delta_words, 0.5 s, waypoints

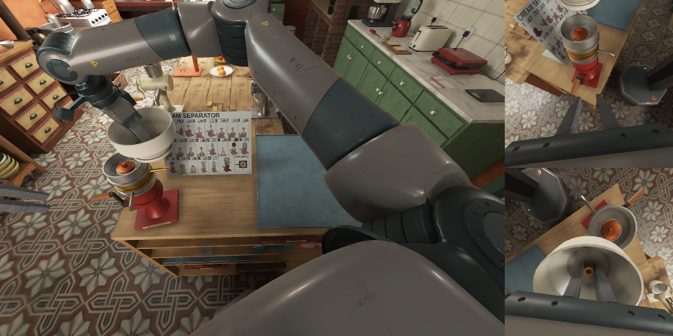R -316 404 433, 13 98 17, -80 0 61, 24. L -578 470 261, 40 86 30, 60 0 -80, 36. Base. Head -32 50. Camera 1601, 0 77 63, 100 0 0

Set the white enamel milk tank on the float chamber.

R left 91 down 2 near 43 cw 1 close 24 L right 0 B500500500 E500500
